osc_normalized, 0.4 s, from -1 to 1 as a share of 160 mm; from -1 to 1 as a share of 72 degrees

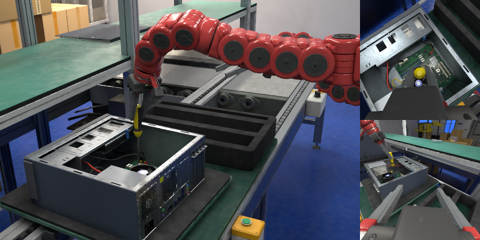R 703 -182 1127, 70 64 -32, 67 -74 -4, 80. L 822 191 1086, 37 -22 -90, -54 -84 -2, 23. Camera 237 1121 1518, 40 -83 -38, -90 -43 -1

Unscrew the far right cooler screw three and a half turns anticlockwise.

[0.000, 0.001, 0.000, 0.000, 0.000, 0.000, -1.00, 0.006, 0.003, -0.057, 0.000, 0.000, 0.000, 1.00]
